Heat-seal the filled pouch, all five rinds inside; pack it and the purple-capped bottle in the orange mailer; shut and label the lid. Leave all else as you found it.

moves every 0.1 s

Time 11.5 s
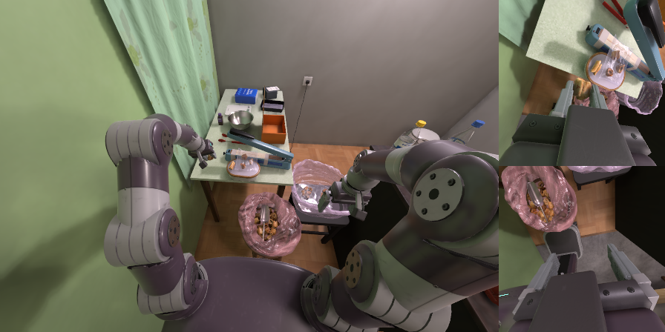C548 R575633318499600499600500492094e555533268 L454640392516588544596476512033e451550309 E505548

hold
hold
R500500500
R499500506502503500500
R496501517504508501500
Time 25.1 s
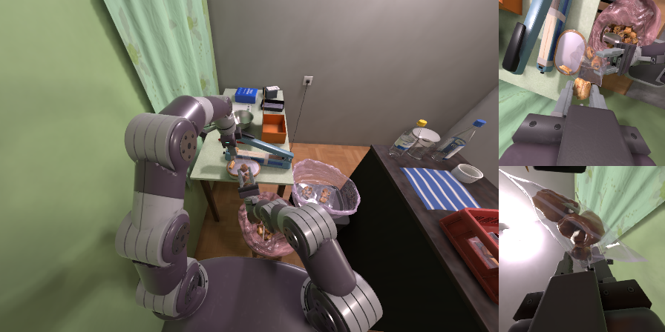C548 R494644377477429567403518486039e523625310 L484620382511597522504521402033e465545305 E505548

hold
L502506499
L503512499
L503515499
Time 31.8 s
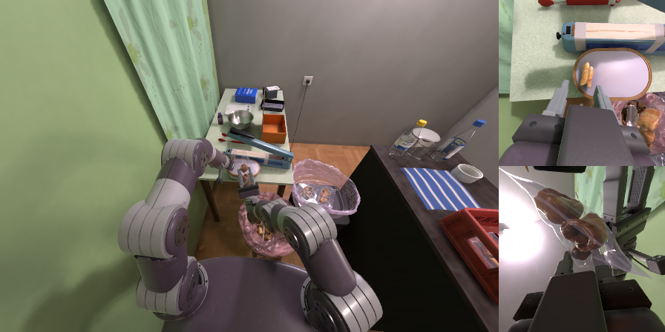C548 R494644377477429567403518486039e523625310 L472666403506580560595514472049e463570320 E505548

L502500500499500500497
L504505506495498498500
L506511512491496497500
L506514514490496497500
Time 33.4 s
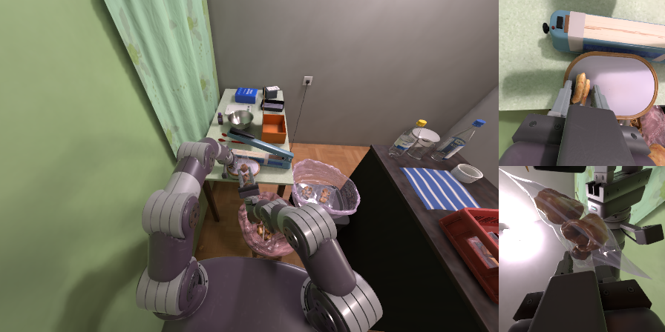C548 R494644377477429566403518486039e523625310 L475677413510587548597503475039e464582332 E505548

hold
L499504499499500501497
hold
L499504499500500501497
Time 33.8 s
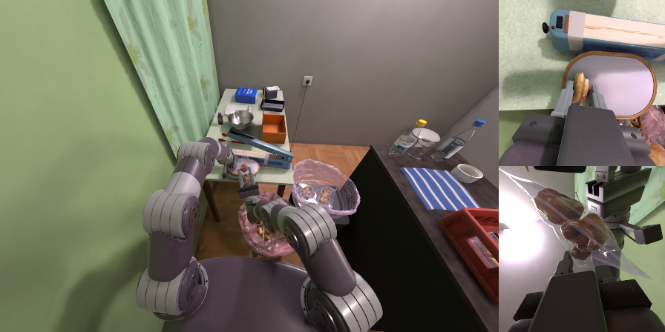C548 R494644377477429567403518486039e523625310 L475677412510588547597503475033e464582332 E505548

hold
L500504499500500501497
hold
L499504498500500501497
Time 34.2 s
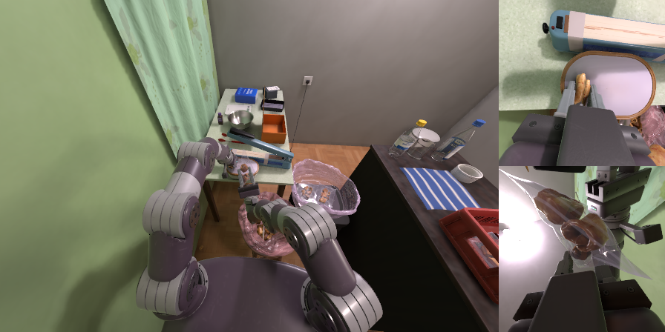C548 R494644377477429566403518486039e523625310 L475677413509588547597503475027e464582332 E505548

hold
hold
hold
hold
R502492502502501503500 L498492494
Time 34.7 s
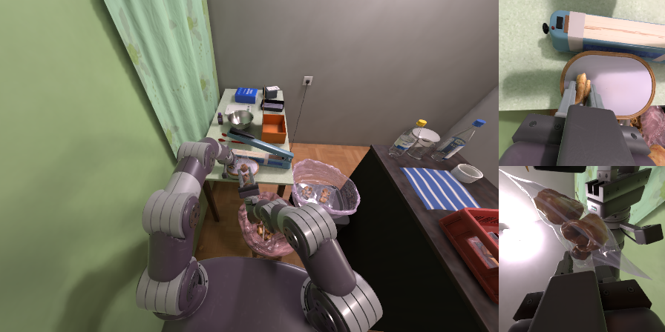C548 R494644377477429566403518486039e523625310 L475677412509588547597503475025e464582332 E505548

R503484504505502506500e501502496 L497480490
R504479504506502507500e502505494 L493467489500500500497
R504480503506502506500e502504494 L488462488500500499496
R504480503506502506500e501504497 L482457489500500499509
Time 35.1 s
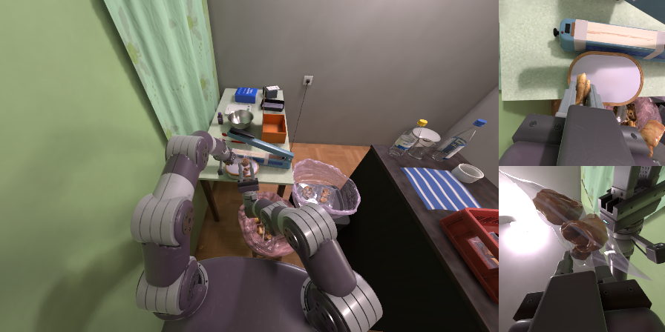C548 R495635379486422561401510490039e523626308 L471663408510587547597503475024e462572326 E505548

R504481504506502507500 L478454489500501499497
R505481504505502507500 L477452490500501499496
R505481504505501507500 L478451490500501498509
R504481504506502507500 L483451490500501498509
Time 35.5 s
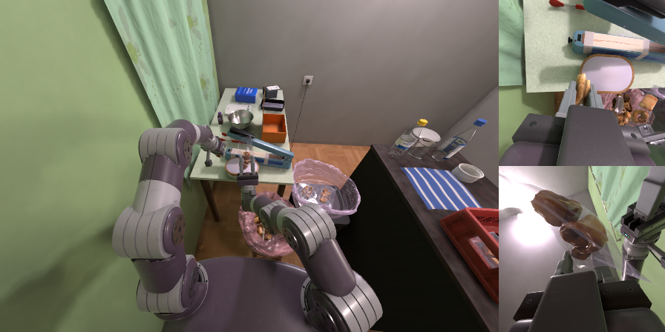C548 R497627382496416555400501493039e522626309 L462644404512587548597501474024e457560317 E505548

R504481504506502506500 L490450491501501499500
R505481504505502506500 L497449491502501499500
R505481504505502506500 L503447491503502499500
R505481503506502507500 L507445490504502499500
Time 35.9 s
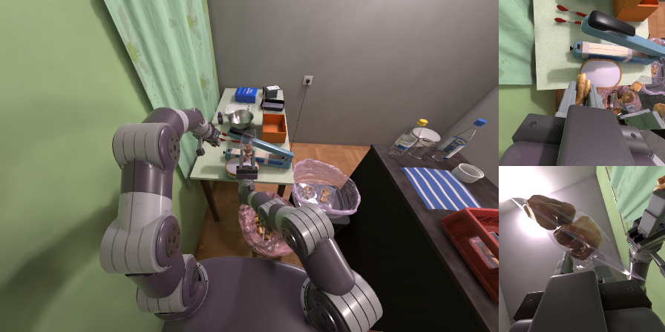C548 R499620384505412548400492496039e521626311 L461623400515585551596500472024e455551307 E505548

R504482503506501507500e495497509 L508446491504502499500
R504482504506501507500 L509445491504502498500
R504482504505502506500 L510446491504502498500
R505482504505502506500 L512448491504502499500
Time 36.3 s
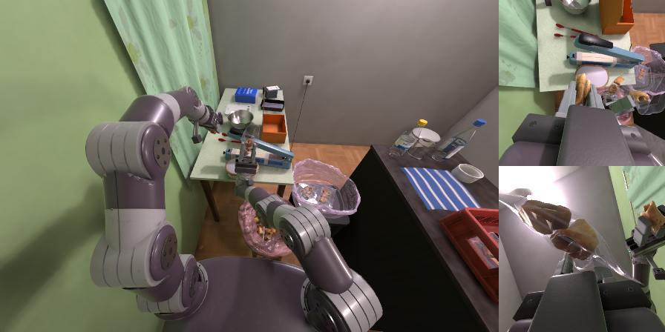C548 R500613386515410540402483497039e519626314 L465602397518581555595500469024e456544297 E505548

R505482503505502506500 L515452491504502499500
R504489501503501504500 L521461491503502499500
L527469491
L535478491501501500500
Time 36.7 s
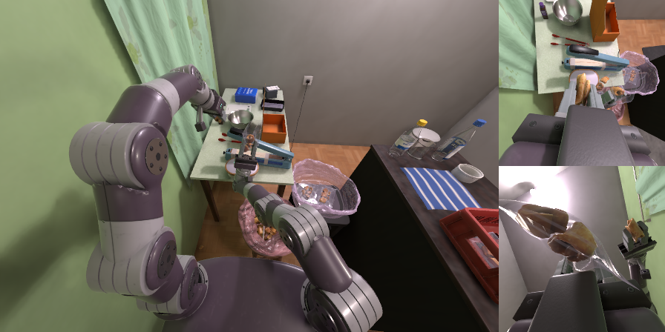C548 R501609387519409536402478498039e518626315 L474586393519579558595500468024e458540291 E505548

L540485491
L542488491
L543489491
L544490490
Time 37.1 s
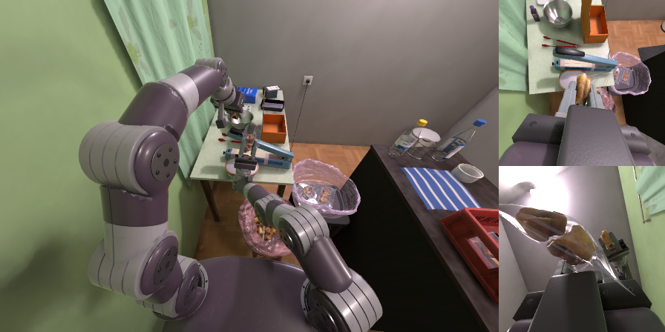C548 R501609387519409536402478498039e518626315 L491582390519579558595501467024e463539290 E505548

L541491491
L526493494
L510497497
hold
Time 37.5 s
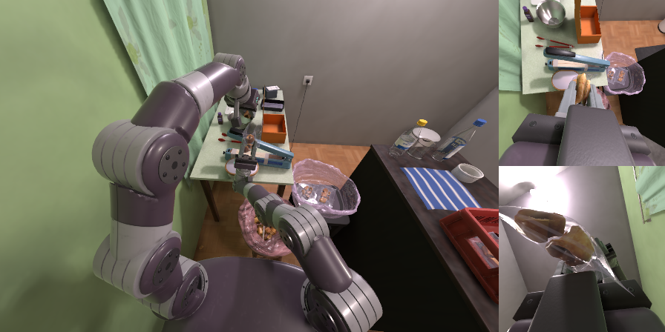C548 R501609387519409537402478498039e518626315 L500580389520579558594500467024e466539290 E505548

hold
hold
hold
L502508500499505500500
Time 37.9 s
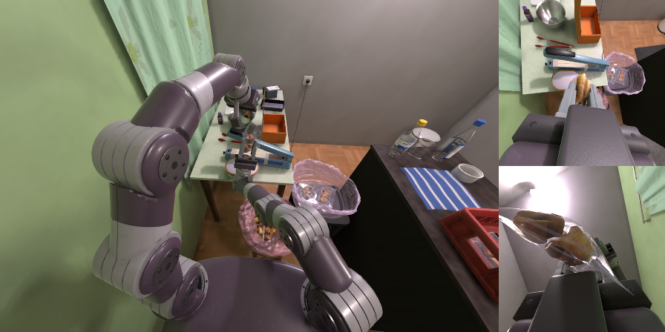C548 R501609387519409537402478498039e518626315 L500580389520579558594500466024e466539290 E505548

L503516501498510501500
L503521502497513501500
L504519501497512501500
L503516500498508501500
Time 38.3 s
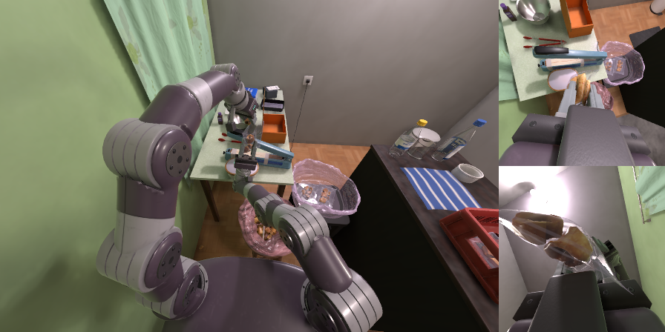C548 R501609387519409537402478498039e518626315 L502589390528582550587500451024e466541294 E505548

R500498499 L501513499
L500512498
L500511498
L501506499
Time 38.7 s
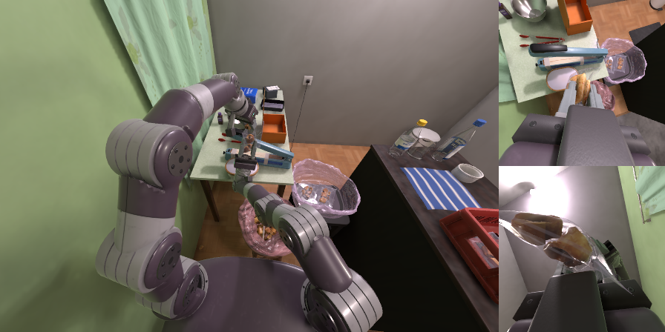C548 R501609387519409536402478498039e518626315 L502594390529582550587500450024e466542295 E505548

hold
hold
hold
hold
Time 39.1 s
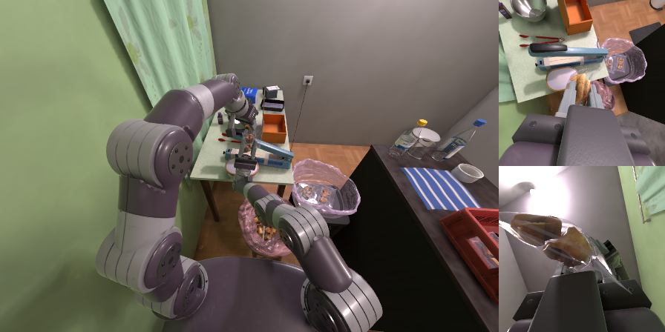C548 R501609387519409537402478498039e518626315 L502594390528582550587500450024e466542295 E505548

L501500497
L501501497500501500510
hold
L501500498500500500500
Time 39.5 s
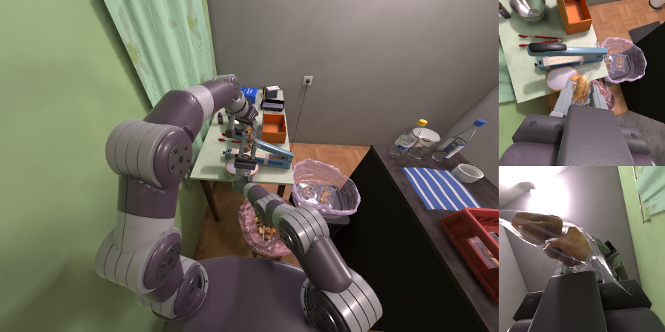C548 R501609387519409537402478498039e518626315 L502594389529582549586500449034e466542295 E505548

hold
hold
hold
L500497499
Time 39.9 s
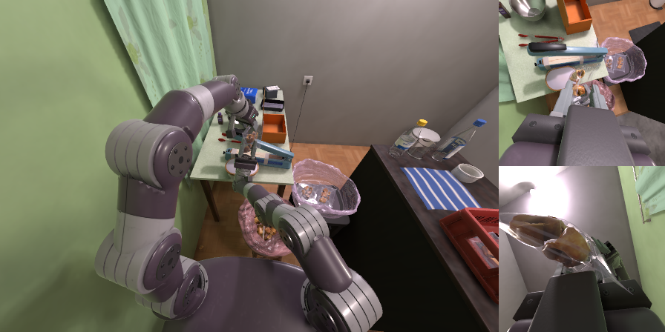C548 R501609387519409537402478498039e518626315 L502594389529582549586500450034e466542294 E505548

L500491498
L499484497
L499480496
L499480496
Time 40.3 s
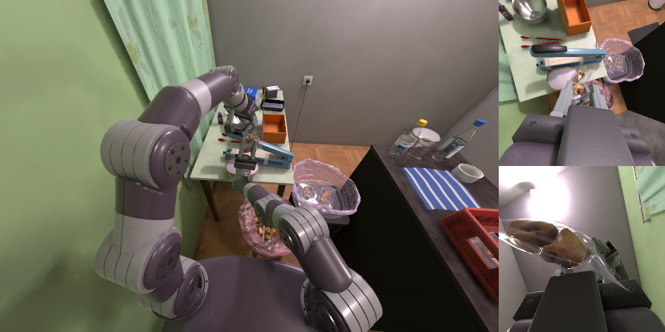C548 R501609387519409536402478498039e518626315 L501588388529582549586500450034e466541293 E505548

L499488497
hold
hold
L501499499
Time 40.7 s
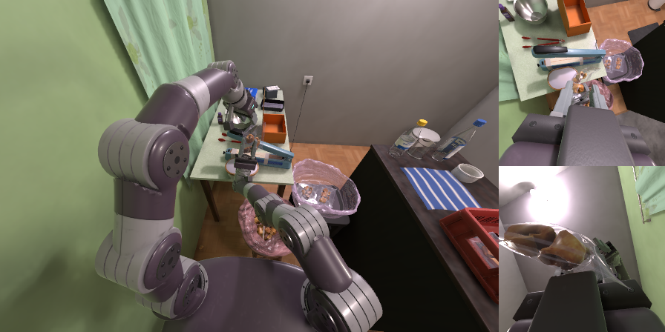C548 R501609387519409537402478498039e518626315 L501586388529582549586500450034e465541293 E505548

hold
hold
hold
hold
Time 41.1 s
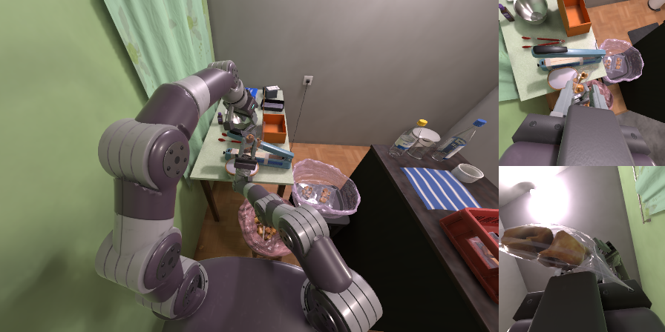C548 R501609387519409537402478498039e518626315 L501586388529582549586500450034e466541293 E505548

hold
hold
hold
L479502492500492500507
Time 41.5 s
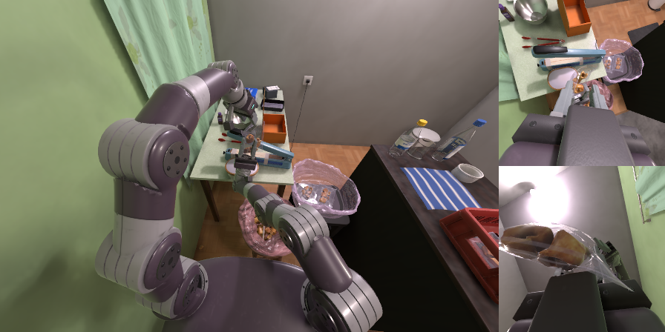C548 R501609387519409537402478498039e518626315 L501586388528582550587500451034e465541293 E505548

L457505484500484500514
L445506480500481500500
L445507480500481501507
L447510481500481501500e490491475
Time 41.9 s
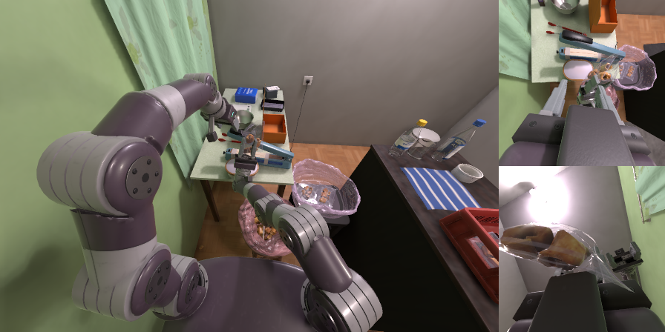C548 R501609387519409536402479498039e518626315 L479590381515582556597500475055e460537282 E505548

L449512481499481501505
L454519482498483501500
L460527484498486501500
L467535486497489501500
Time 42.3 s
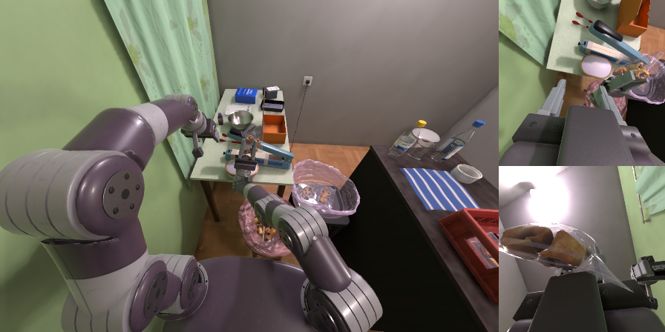C548 R501610387519409536402478498039e518627316 L460600374502583556600499497060e458537274 E505548

L472542488497491500500
L477549489496493500500
L480552490496494500500
L481552490496494501500
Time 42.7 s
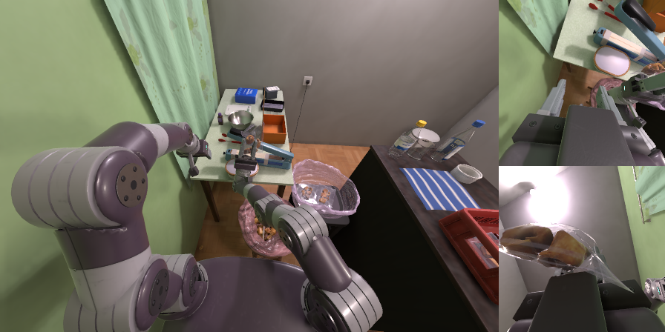C548 R501610387519409537402478498039e518627315 L451621370498586552600499507060e456539278 E505548

L481552490496494501500
L481552490496494500500
L481552490497495500500
L481553490497495500500
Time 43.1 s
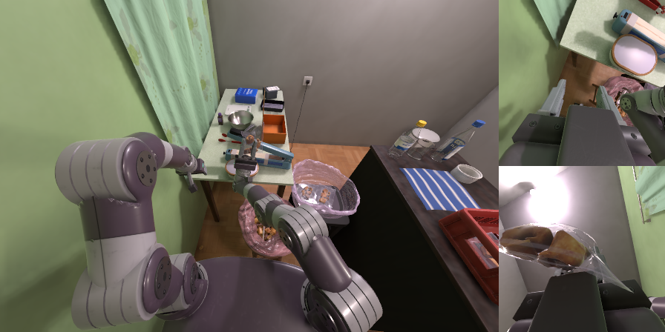C548 R501610387519409537402478498039e518627315 L443643367494588547599499514060e454544287 E505548

L482553491497495500500
L483553492497495500500
L484553492498495500500
L486553492500495500500
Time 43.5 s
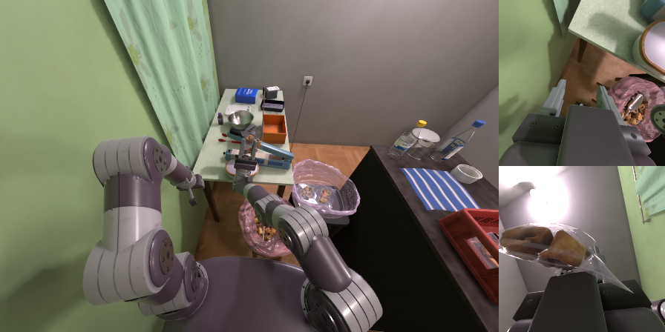C548 R501610387519409537402478498039e518627315 L436665364491590542598500522060e450553300 E505548

L487554493501496500500
L489554494502496500500
L491555495502496501500
L492554495503496501500
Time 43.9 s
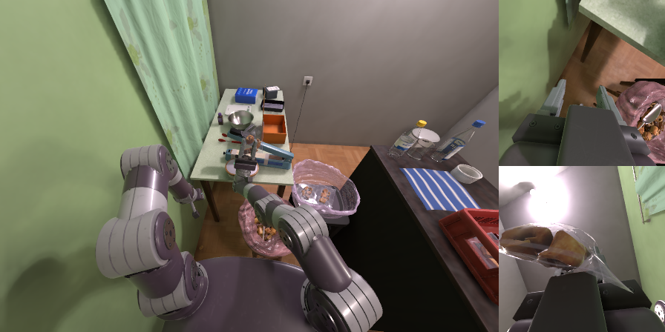C548 R501610387519409537402478498039e518627315 L431689362488589544596499527060e445569313 E505548

L493554495503497500500
R501499498501500500500 L493554495503497500500
L493555496503496501500
L491553496503493501500
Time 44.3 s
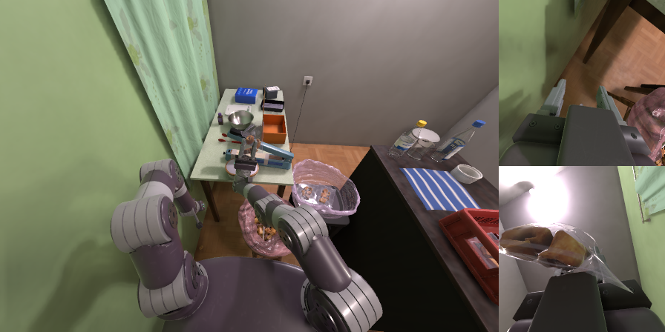C548 R501610387519409536402479497039e518627315 L428712360486588546595498532060e440590321 E505548

L489551495503490502500
L485549494503485503500
L482548493503481503500e496552527
L480545492504477504500
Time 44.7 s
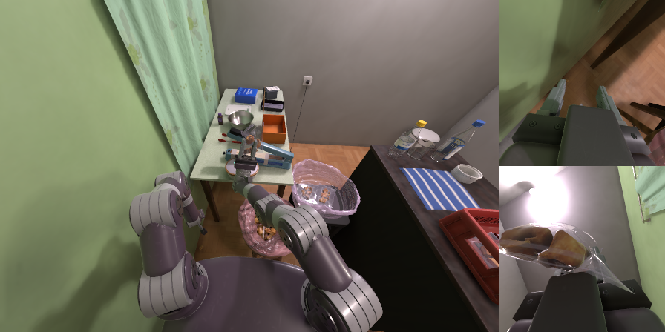C548 R501610387519409536402479497039e518626315 L421732358473585545585499553060e438611328 E505548

L478545491503475505500
L478543492503474505500
L479543491503474504500
L479544490504474504500
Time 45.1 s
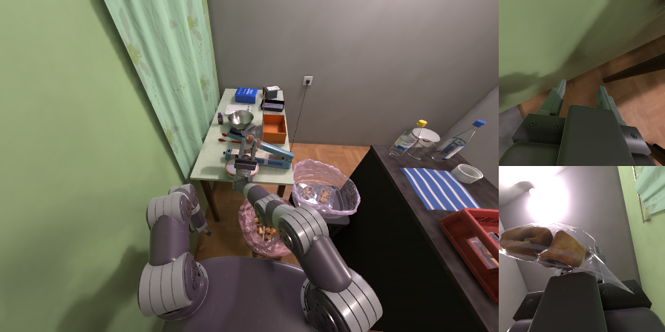C548 R501610387519409536402479497039e518626315 L412751355453581535560501580060e440632330 E505548

L480541491504476505500
L488526494502484503500
L497509497
hold
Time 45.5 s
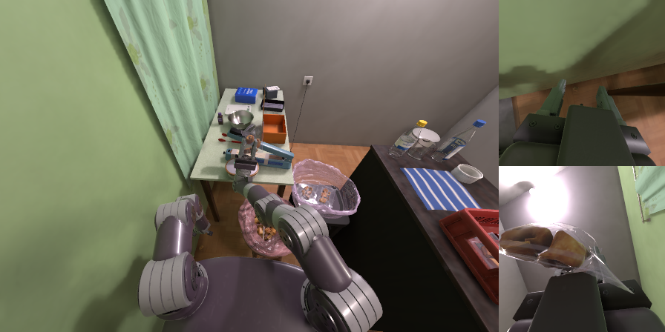C548 R501610387519409536402479497039e518626315 L407760353445579527544500590060e442646328 E505548

hold
hold
hold
L500499501
hold
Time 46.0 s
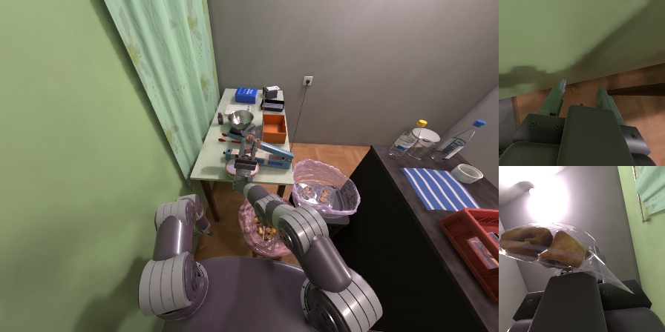C548 R501610387519409536402479497039e518627315 L407760353445579527544500590060e442646328 E505548

hold
hold
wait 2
Re500501500 L501501500e500503501
L501503500
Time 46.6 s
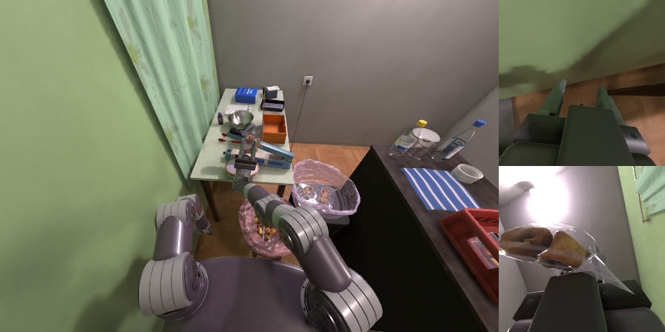C548 R501609387519409536402479497039e518626315 L407760353445579527544500590060e442646328 E505548

R501498499e500501500 L500504499e500506501
Re499501500 L500505499e499506500
Re501502499 L500506499e500508500
Re501503499 L501507499e500509500
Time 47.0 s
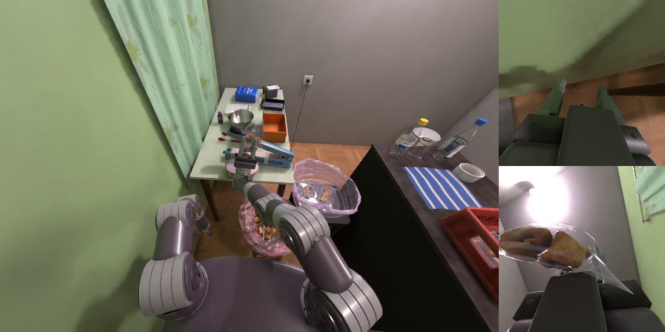C548 R501607387519409536402479497039e519625315 L407761353445579527544500590060e442647328 E505548

Re501502499 L501509499e500510500
Re500502500 L501510499e500512500
Re500502500 L500511500e500513499
Re500502499 L500512500e500514498
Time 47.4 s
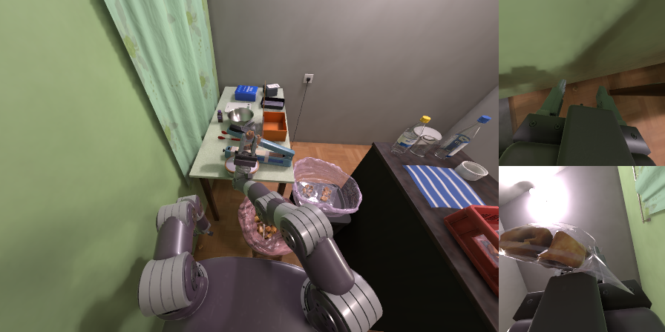C548 R501604387519409536402479497039e519622315 L407762353445579527544500590060e442648328 E505548

Re500502499 L500510499e500512499
Re500502499 L500508499e500509500
Re500503499 L501507499e500509500
Re500502500 L501506500e500508500
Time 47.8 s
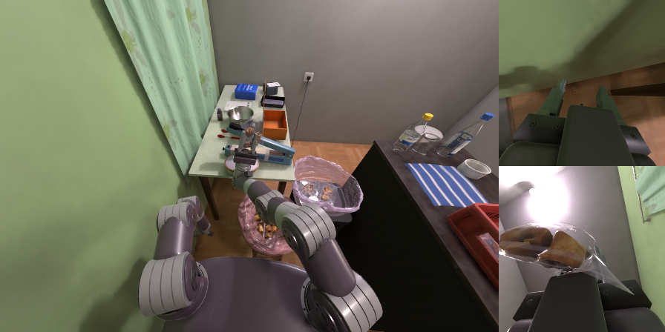C548 R501600387519409536402479497039e519619314 L407763353445579527544500590060e442649328 E505548

Re500502500 L500505500e500506500
Re500502500 L500504500e500506500
Re500502500 L500503500e500505500
Re500502500 L501502500e500504500
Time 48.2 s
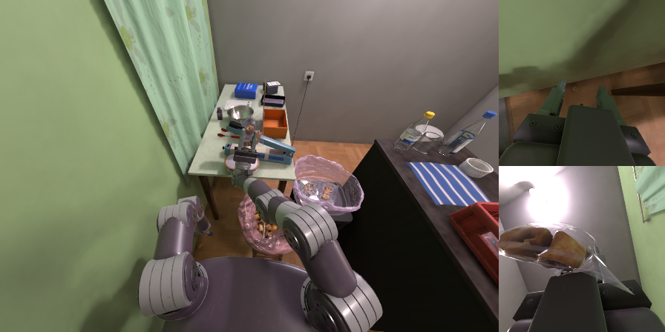C548 R501598387519409536402479497039e519617314 L407763353445579527544500590060e442649328 E505548

L501502499e500504501
L500503499e500505501
L500504499e500506501
R501498499 L500504499e500506500
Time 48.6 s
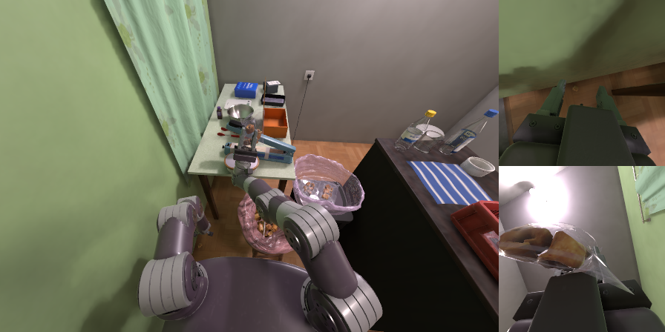C548 R501596387519409536402479497039e519616314 L407763353445579527544500590060e442649328 E505548

L501503500e501505500
L500502500e500504500
L500502499e500504500
L500502499e500504500
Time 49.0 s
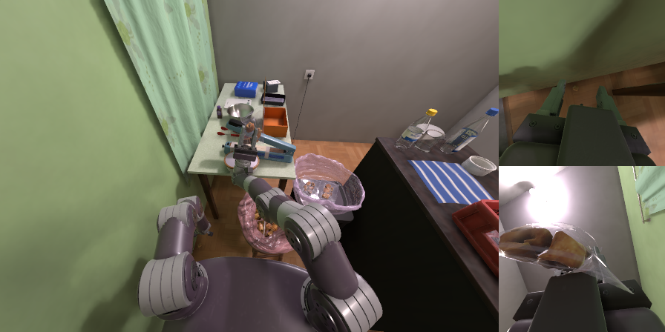C548 R501595387519409536402479497039e519615314 L407763353445579527544500590060e442649328 E505548

L501502500e501504500
L501501500e501503500
hold
hold
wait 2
